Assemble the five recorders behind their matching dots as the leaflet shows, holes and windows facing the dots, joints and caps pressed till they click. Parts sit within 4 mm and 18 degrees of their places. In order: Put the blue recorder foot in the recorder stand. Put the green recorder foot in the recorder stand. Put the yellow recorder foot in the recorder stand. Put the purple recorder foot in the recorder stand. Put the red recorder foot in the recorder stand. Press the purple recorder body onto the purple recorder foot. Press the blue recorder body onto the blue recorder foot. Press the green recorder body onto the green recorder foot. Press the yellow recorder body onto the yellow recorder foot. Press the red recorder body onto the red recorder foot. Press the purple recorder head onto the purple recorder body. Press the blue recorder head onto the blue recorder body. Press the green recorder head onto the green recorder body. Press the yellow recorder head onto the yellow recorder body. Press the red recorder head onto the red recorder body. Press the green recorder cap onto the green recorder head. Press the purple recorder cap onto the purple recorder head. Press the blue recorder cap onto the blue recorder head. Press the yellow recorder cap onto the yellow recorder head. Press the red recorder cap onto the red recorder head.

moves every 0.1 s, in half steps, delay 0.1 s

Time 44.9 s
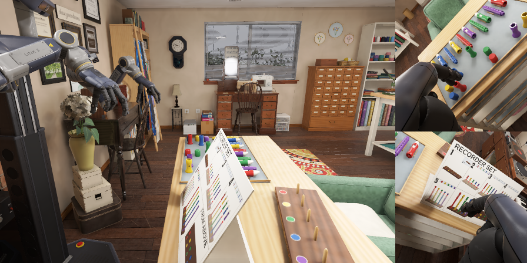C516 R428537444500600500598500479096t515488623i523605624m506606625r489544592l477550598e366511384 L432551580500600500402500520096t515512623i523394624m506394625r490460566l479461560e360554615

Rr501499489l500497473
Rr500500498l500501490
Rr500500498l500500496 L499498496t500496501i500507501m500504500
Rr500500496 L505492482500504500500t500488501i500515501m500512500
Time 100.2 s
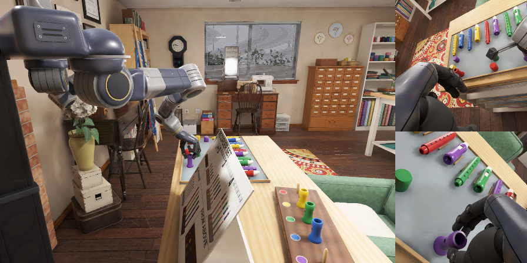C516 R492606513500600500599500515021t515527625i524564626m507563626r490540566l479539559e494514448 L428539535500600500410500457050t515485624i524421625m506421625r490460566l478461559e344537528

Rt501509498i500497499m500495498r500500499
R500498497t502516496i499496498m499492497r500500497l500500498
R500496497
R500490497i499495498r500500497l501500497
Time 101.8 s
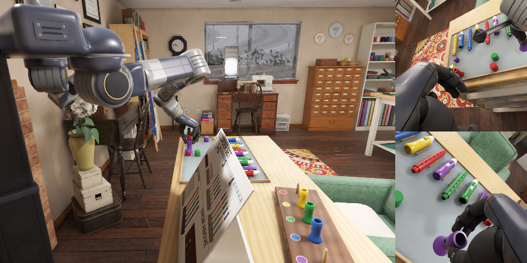C516 R492587513500600500599500516019t515528624i524562625m506562626r490542556l478541551e497503445 L428539535500600500410500457050t515485624i524421625m506421625r490460566l478461559e344537527

R551468446490496507500e541470453
R564468433480490514500e547468439
R572468422477486519500e551470423
R575470414475484524500e551476412
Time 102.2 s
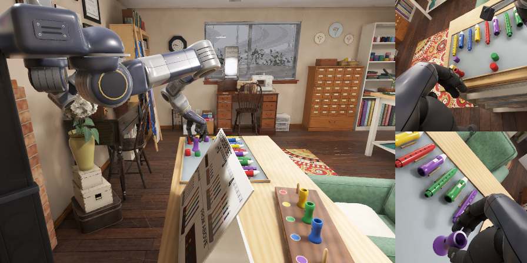C516 R502581502495600492598507519019t515528624i524562625m506562626r490543556l478541551e505496434 L428539535500600500410500457050t515485624i524421625m506421625r490460566l478461559e344537527

R574472410480484525500e547482405
R574476407484482527500t501515496i499493498m500492497e540488400
R573478402487480527500t501516496m500491497e533494396
R571480401491478525500i499492498e526500394
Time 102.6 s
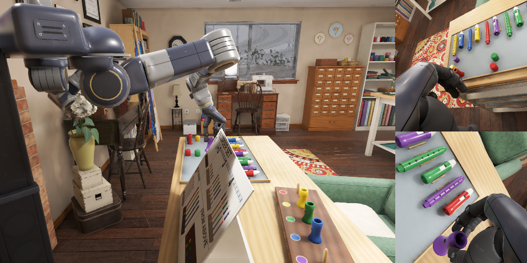C516 R518575482479595475592528529018t515528624i524562625m506562626r490543556l478541551e516491413 L428539535500600500410500457050t515485624i524421625m506421625r490460566l478461559e344537527

R570484400497478525500t501518495m500490496e518502394
R570486397501478524500e512514394
R567486397505476520500e508540390
R564488394508476517500i498491497e499544392
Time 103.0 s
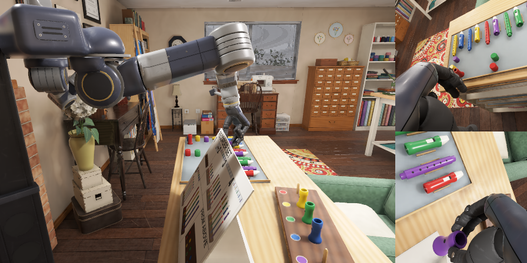C516 R533571460466588468579545542018t515528624i524562625m506561626r490543556l478541551e520492389 L428538535500600500410500457050t515485624i524421625m506421625r490460566l478461559e344537527

R564492391511478514500e488530401
R563492392515478513500e481530408
R559494391518478507500e476532415
R557498389520478503500e471530420
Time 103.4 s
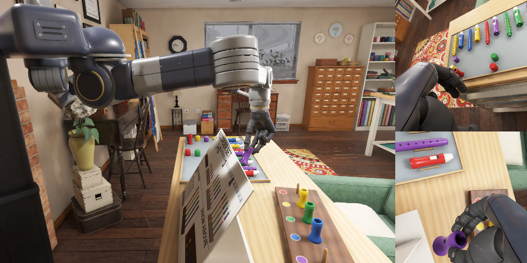C516 R547569437461587470564549559018t515528624i524562625m506561626r490543556l478541551e517500366 L428539535500600500410500457050t515485624i524421625m506421625r490460566l478461559e344537527

R555500389521478499500e465536423
R550502388523480495500e462538431
R549506386523480489500e462536437
R546508386522482485500e457544444
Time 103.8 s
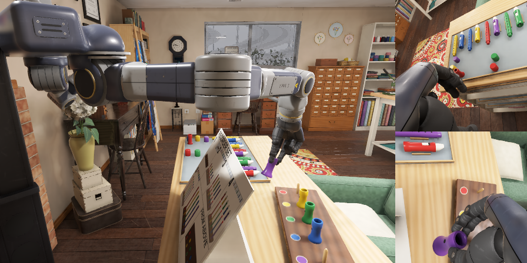C516 R559569413465591479554538575018t515528624i524562625m506561626r490543556l478541551e509507348 L428538535500600500410500457050t515485624i524421625m506421625r490460566l478461559e344537527

R543512386522484479500e457540450
R539522385520486478500e456542457
R535528389518488472500e457552464
R529536395515488469500e458554471
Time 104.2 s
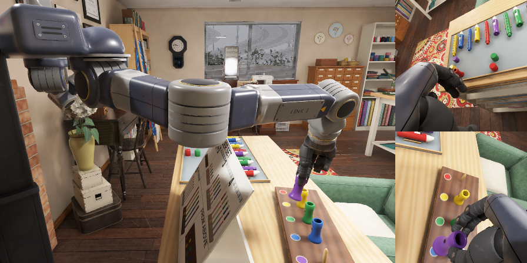C516 R570573388481598492548517586018t515528624i524562625m506561626r490543556l478541551e500517337 L428539534500600500410500457050t515485624i524421625m506421625r490460566l478461559e344537527

R522546407512492472500e464548479
R513550427506496477500
R505546456503498486500
R500538480
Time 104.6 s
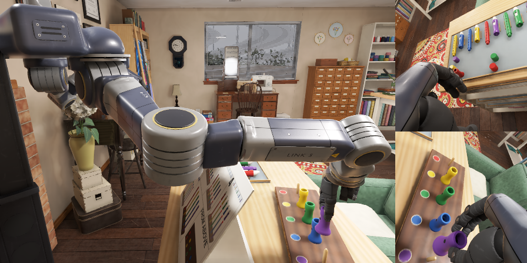C516 R576583367501600500545500589018t515528624i524562625m506561626r490543556l478541551e491528332 L428538534500600500410500457050t515485624i524421625m506421625r490460566l478461559e344537527

R497522491
Rt503518495
R497498500
hold
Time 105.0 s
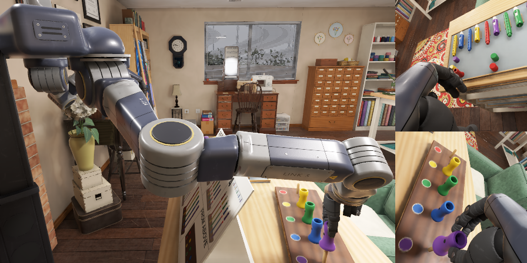C516 R576589365503600501544498590018t515528624i524562625m506561626r490543556l478541551e490531332 L428538535500600500410500457050t515485624i524421625m506421625r490460566l478461559e344537527

hold
hold
hold
R496496501
hold
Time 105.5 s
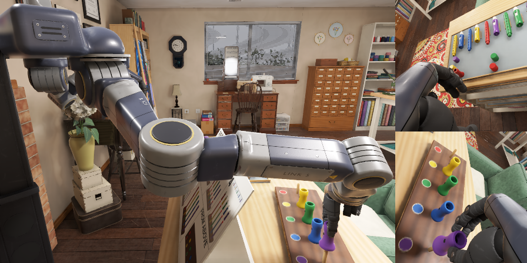C516 R576589365503600501544498590018t516528625i524562625m506561626r490543556l478541551e490531332 L428538535500600500410500457050t515485624i524421625m506421625r490460566l478461559e344537527

R497498500
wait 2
R499502501
R499508501497502500500
R500512500
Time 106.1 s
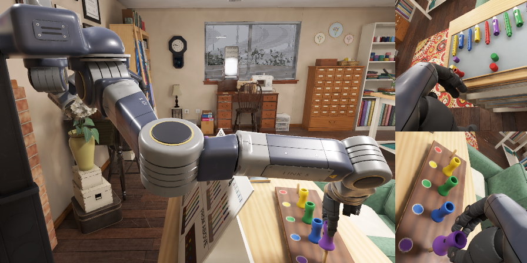C516 R576589365503600501544498590018t516528625i524562625m506561626r490543556l478541551e490531332 L428538535500600500410500457050t515485624i524421625m506421625r490460566l478461559e344537527

R497514500
R497518500
R497524500t501518495
R497528500
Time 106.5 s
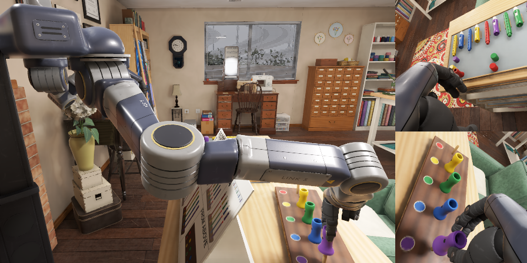C516 R576593365503600499545499589018t516528625i524562625m506561626r490543556l478541551e490533333 L428538535500600500410500457050t515485624i524421625m506421625r490460566l478461559e344537527

R499528499e504508507
R499524499
R497520500
R497516500
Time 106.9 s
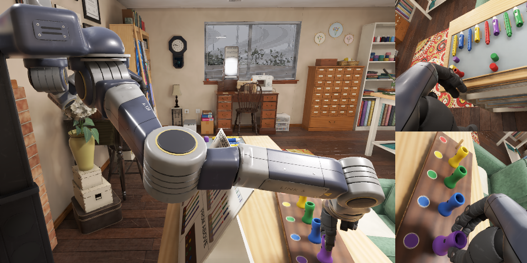C516 R577599365503600499545499589018t515528625i524562625m506561626r490543556l478541551e491536335 L428538535500600500410500457050t515485624i524421625m506421625r490460566l478461559e344537527

R497510500
R497504500
hold
hold
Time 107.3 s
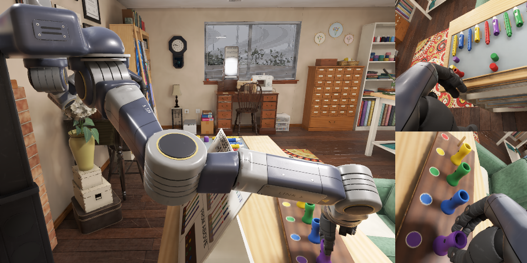C516 R576602365503600499545499589018t515528625i524562625m506561626r490543556l478541551e491537335 L428538535500600500410500457050t515485624i524421625m506421625r490460566l478461559e344537527

hold
Rt500509498i499496499m500495498
R499498499t500501500i500500501m500499500
Rt500499500i500502500m500502500
R497498500t500498500i500503500m500503500
R497496500t500497499i500504499m500504499
R499494499t500493500i500508500m500510500r500499502l500499501
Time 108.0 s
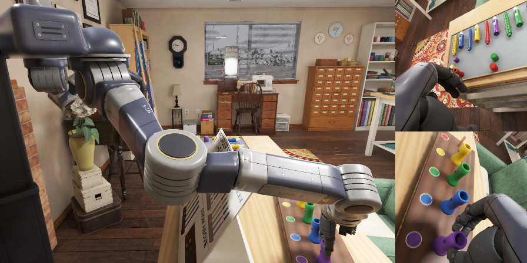C516 R576601365503600499545499589024t515525625i524564626m506564626r490543556l478541551e491537335 L428538535500600500410500457050t515485624i524421625m506421625r490460566l478461559e344537527

R499484499t500494500m500508500r501496504l501498505
R497472500t500498500r500499505l501499504
R497456500r500499503
R497446500r500501504l500499504e499472487
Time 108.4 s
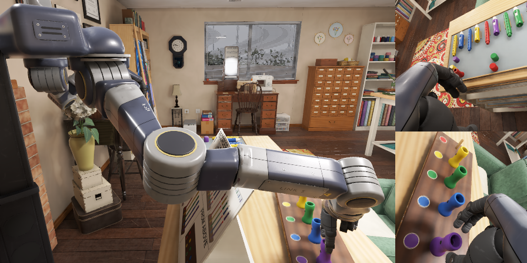C516 R577597365503600499545499589036t515520624i524572626m506572626r490541560l478540555e491536334 L428538535500600500410500457050t515485624i524421625m506421625r490460566l478461559e344537527

R497452500e500472489
R497468500r500501503l500499504
R497484500r500500502l501500502
hold
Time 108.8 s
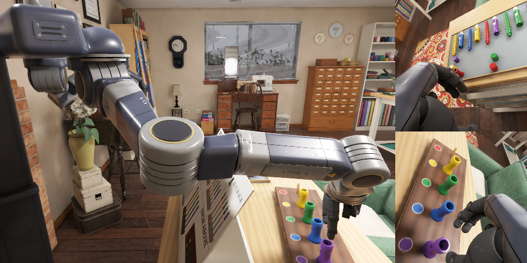C516 R576589365503600499545499589036t515521624i524572626m506573626r490541564l478539559e490531332 L428538535500600500410500457050t515485624i524421625m506421625r490460566l478461559e344537527

Rr500499501
R499498499r500499501
hold
B505504503
B513510509
B522518515
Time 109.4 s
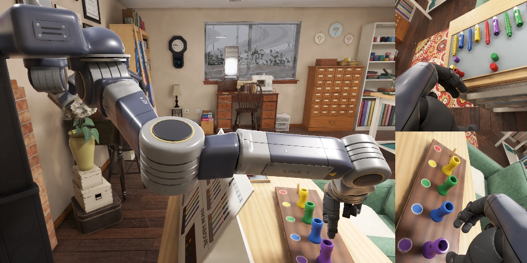C516 R577589366503600500545499589036t515521624i524572626m506573626r490540566l479539560e491531333 L428538535500600501410500456050t515485624i524421625m506421625r490460566l478461559e344537528

R497496511 B530525520
B538530524
B543535528
B547539531
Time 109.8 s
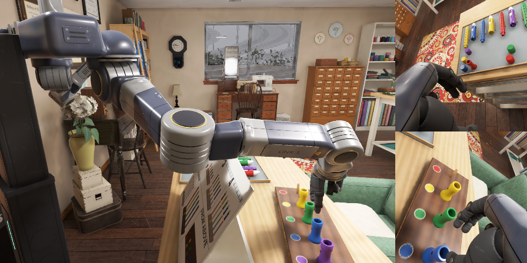C516 R580588393503600500539499592036t515521624i524572626m506573626r490540566l479539560e496531355 L422538553500600500413500451050t515485624i524421625m506421625r490460566l478461559e338537541

B549540533
B549540533
B548540532
B545538530
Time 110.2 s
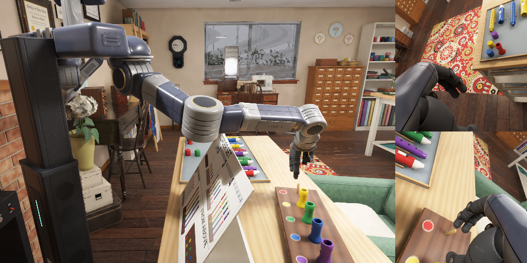C516 R583588440503600500530499595036t515521624i524572626m506573626r490540566l479539560e504531393 L410539583500600500418500443050t515485624i524421625m506421625r490460566l478461559e328537562

B541533528
B535528524
B528522518
B519516512
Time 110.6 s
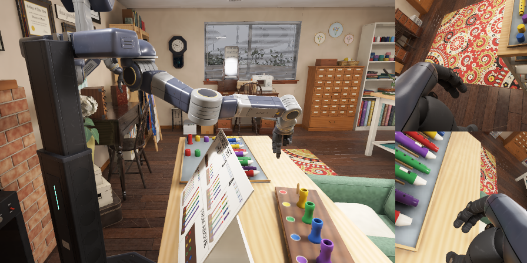C516 R582588480503600500522500598036t515521624i524572626m506573626r490540566l479539560e506531426 L396539608500600500423500436050t515485624i524421625m506421625r490460566l478461559e317537580

B510508507
hold
hold
hold
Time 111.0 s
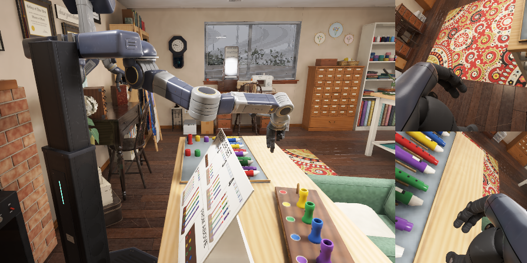C516 R580588491503600500519500598036t515521624i524572626m506573626r490540566l479539560e506531435 L392539615500600500425500434050t515485624i524421625m506421625r490460566l478461559e313537585

hold
hold
hold
hold
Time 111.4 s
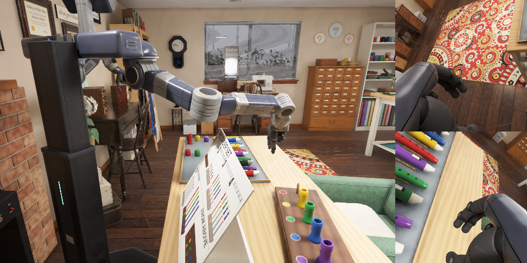C516 R581588490503600500519499598036t515521624i524572626m506573626r490540566l479539560e507531435 L393538614500600500425500434050t515485624i524421625m506421625r490460566l478461559e314537585

hold
hold
hold
R483498517
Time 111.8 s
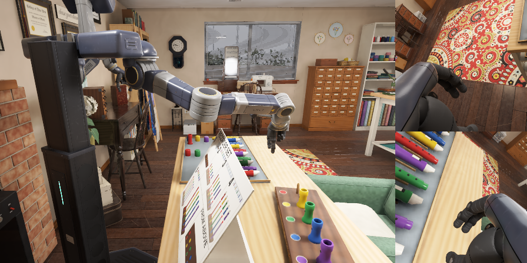C516 R581588490503600500519499598036t515521624i524572626m506573626r490540566l479539560e507531435 L392538614500600500425500434050t515485624i524421625m506421625r490460566l478461559e314537585

R465496536498502504500
R458496546495506518500
R458496551491512531500
R456496556486516538500e539472540
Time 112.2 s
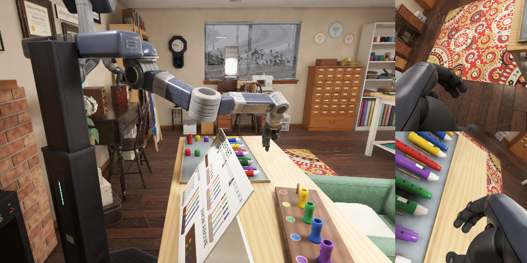C516 R575588497497600498521502598036t515521624i524572626m506573626r490540566l479539560e507530435 L392538614500600500425500434050t515485624i524421625m506421625r490460566l478461559e314537585

R454498558482518542500e540466548
R452498560478522541500
R451496561474524536500
R448496561472524532500
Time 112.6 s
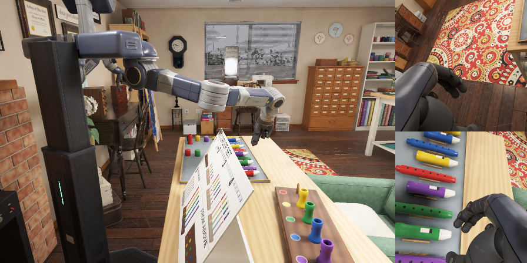C516 R564588509466593488531523592036t515521624i524572626m506573626r490540566l479539560e515524445 L393539614500600500425500434050t515485624i524421625m506421625r490460566l478461559e314537585

R446498563468526528500
R446498563467528523500e527474566
R446500563466528519500
R446498563463530513500
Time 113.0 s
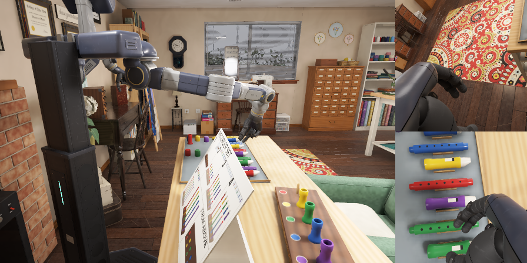C516 R552587523444579477540551576036t515521624i524572626m506573626r490540566l479539560e521520458 L392538614500600500425500434050t515485624i524421625m506421625r490460566l478461559e314537585

R445498564462532509500
R444498562462532503500
R442498561463532499500e507476577
R444496560463532494500e503472581
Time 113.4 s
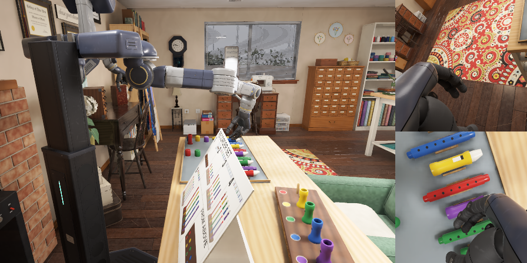C516 R540587537432567471550572547036t515521624i524572626m506573626r490540566l479539560e524516473 L392538614500600500425500434050t515485624i524421625m506421625r490460566l478461559e314537585

R444496560465534489500e498476585
R444496560466534485500
R444496560468534481500
R442496558472534477500
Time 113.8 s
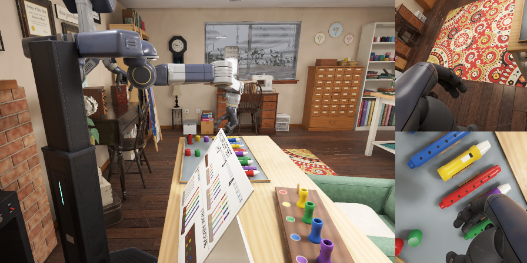C516 R528586551429564471563577512036t515521624i524572626m506573626r490540566l479539560e524510490 L392538614500600500425500434050t515485624i524421625m506421625r490460566l478461559e313537584

R442494558477532473500
R444494557478532468500e469480583
R442494555479532467500e461484587
R442494555485532464500e457488583
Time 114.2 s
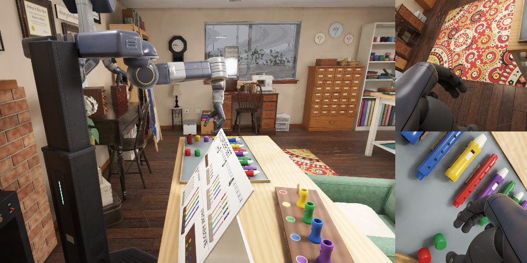C516 R516586564436572474577561481036t515521624i524572626m506573626r490540566l479539560e519507508 L392539614500600500425500434050t515485624i524421625m506421625r490460566l478461559e313537584

R442496555489532463500e452492580
R444496554494530462500e446494577
R444496551497530459500
R444496551501530458500
